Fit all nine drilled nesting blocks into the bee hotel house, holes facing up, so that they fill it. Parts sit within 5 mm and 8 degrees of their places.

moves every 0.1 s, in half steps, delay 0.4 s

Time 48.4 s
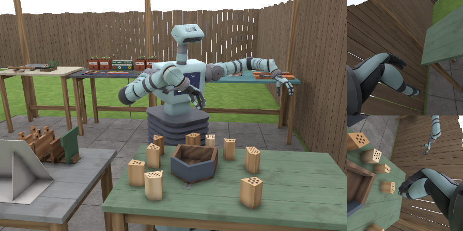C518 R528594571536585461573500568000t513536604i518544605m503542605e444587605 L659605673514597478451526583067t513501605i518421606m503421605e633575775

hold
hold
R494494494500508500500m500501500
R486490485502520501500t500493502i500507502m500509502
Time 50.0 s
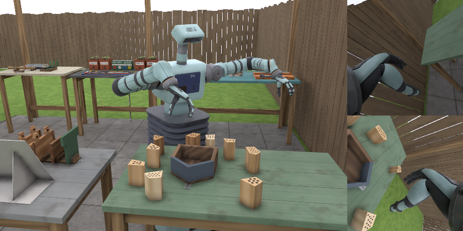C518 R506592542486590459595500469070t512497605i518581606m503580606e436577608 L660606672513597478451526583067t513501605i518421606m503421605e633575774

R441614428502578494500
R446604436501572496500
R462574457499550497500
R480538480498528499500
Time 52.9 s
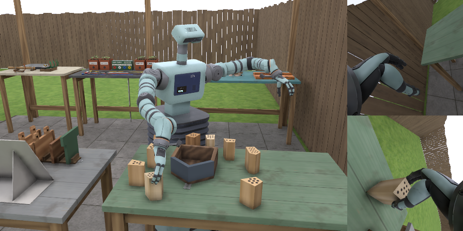C518 R480646511466594498507500400055t513505605i518573605m503572606e465595603 L660606672513597478451526583067t513501605i518421606m503421605e633575774

Rt500505500i500498500m500498500
Rt501510499i500494499m500495499
R499494504500498500500t501514499i500492499m500495499
R503484510500492500500m500495499
R508466520500482500500t500514498i499491499m500494499
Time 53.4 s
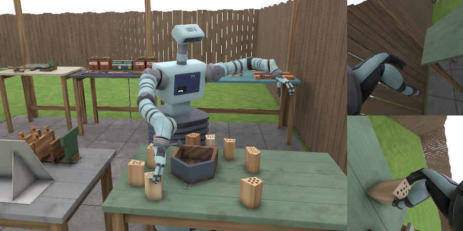C518 R480646510466594498507500400048t513507605i518568606m503569605e465595603 L660606672513597478451526583067t513501605i518421606m503421605e633575774

R520432539500462500500
R530398560501440498500e396464512
R536386570501428498500e404450519
R541394574500424500500e430456517
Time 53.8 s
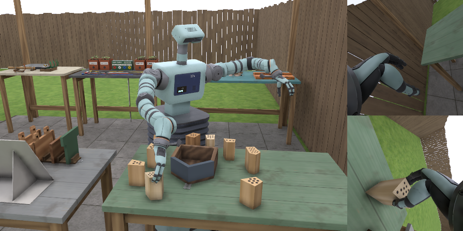C518 R481645511466594497509500400046t513509605i518567605m503568605e463595603 L660606671513597478451526583067t513501605i518421606m503421605e633575774

R542428572502422501500
R543462571503420499500
R541484570503422499500
R539494569503422499500
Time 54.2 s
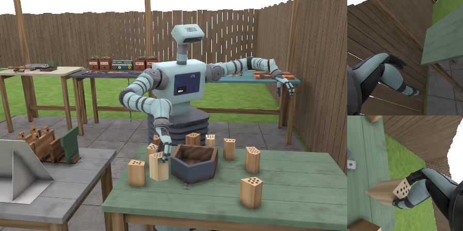C518 R487627521470594483548499412046t513509604i517567605m503567605e442588606 L659606672513597478451526583067t513501605i518421606m503421605e633574775

R539496569503422499500
R541496570503422499500
R541496570503422499500
R541496568501420498500
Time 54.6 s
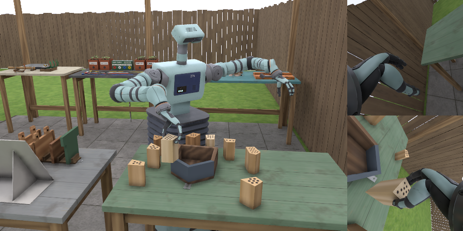C518 R497617537484594469589500454046t513509604i517567605m503567605e431585610 L660606672513597478451526583067t513501605i518421606m503421605e633574774

R541496568501420498500
R540500565503422499500
R540506565502422501500
R542510566500422500500t499514499i500491499
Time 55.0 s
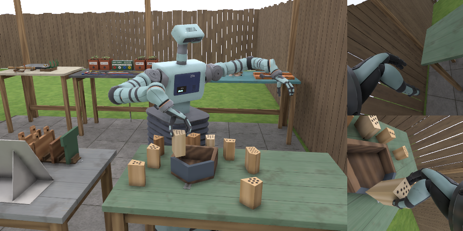C518 R506617551503594466599501511046t513509604i517567605m503567605e431588611 L659606672513597478451526583067t513501605i518421606m503421605e633574774

R541512564503424499500
R537514558503430499500
R528508542500452500500
R515502524500474500500
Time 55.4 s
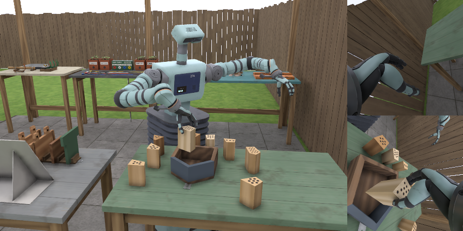C518 R516618566522594474576501566046t513509604i517567605m503567605e439592608 L660606672513597478451526583067t513501605i518421606m503421605e633574774

R504500512500488500500
hold
hold
hold
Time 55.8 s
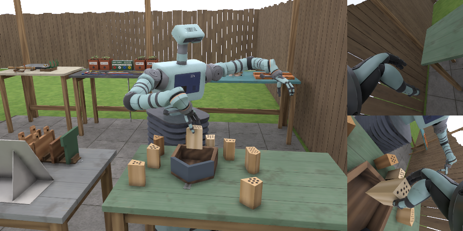C518 R524621578532594488536500593046t512509605i517566605m503567605e449594605 L660606672513597478451526583067t513501605i518421606m503421605e633574774

hold
hold
R496500501500498500500
R493508502
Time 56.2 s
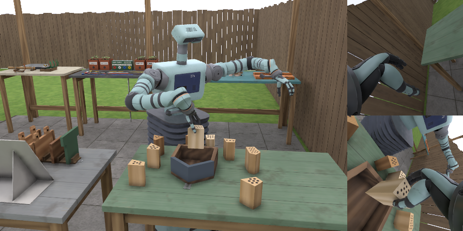C518 R525622579532594489531500595046t512509605i517566605m503567605e451594604 L660606672513597478451526583067t513501605i518421606m503421605e633574775

R495524502500498500500
R497540501
R497552501
R499556504
R499554504500500500500
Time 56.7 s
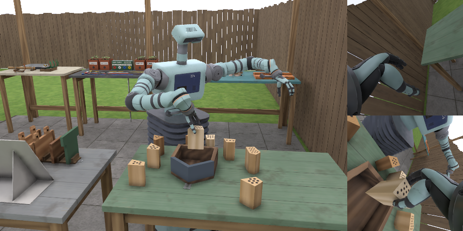C518 R525623579532594490530500595046t512509605i517566605m503567605e451595605 L660606672513597478451526583067t513501605i518421606m503421605e633574775

R499548504
R497530503
R497512503
R497502501
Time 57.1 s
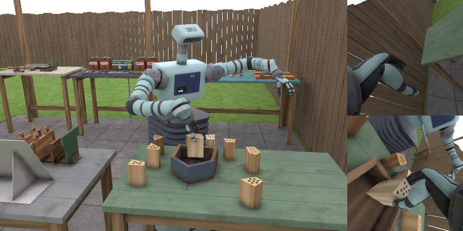C518 R525635579532594490529500596046t512509605i517566605m503567605e451601606 L660606672513597478451526583067t513501605i518421606m503421605e633574775

hold
hold
hold
hold
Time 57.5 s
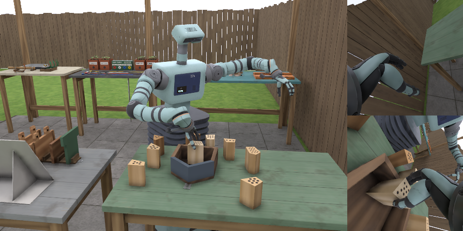C518 R525643579532594490529500596046t512509605i517566605m503567605e452606607 L660606672513597478451526583067t513501605i518421606m503421605e633574775

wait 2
R498498499t500507500i500495500m500497500
R498498499501500503500t500499500i500499500m500499500
R499496502500500500500i500501500m500501500
R499494502t500499500i500502500m500502500
R497486501t500499500i500503500m500503500
R497476503t500498500i500503500m500503500
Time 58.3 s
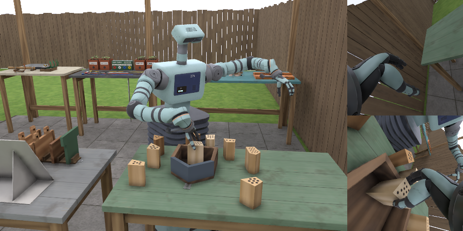C518 R524643579532594490529500596046t512508605i517567605m503568605e452606607 L660606672513597478451526583067t513501605i518421606m503421605e633574774

R498460512500502500500t500493500i500509500m500509500
R499452525500504500500t500488500i500514500m500513500
R498466552500510500500t501489500i500513500m500512500
R497484580501516498500t501495500
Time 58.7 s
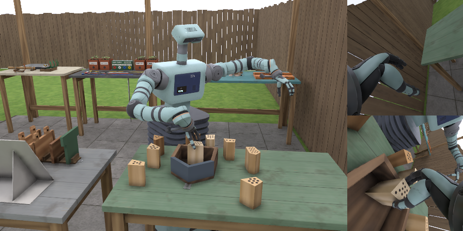C518 R525642579532594490529500596050t512506605i518568605m503569605e452605607 L660606672513597478451526583067t513501605i518421606m503421605e633574774

R496494594501520498500
R496500599501520498500
R497508597503520499500
R498516589503518499500
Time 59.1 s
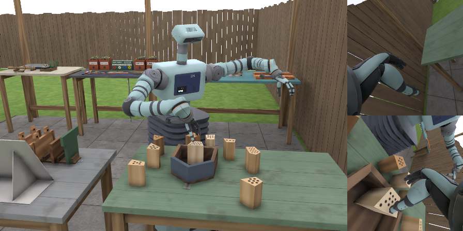C518 R525634587531594488535500594077t513494604i518584606m503583606e447602607 L660606672513597478451526583067t513501605i518421606m503421605e633574775

R499516563503512499500
R499510533502506501500
R497504514
hold
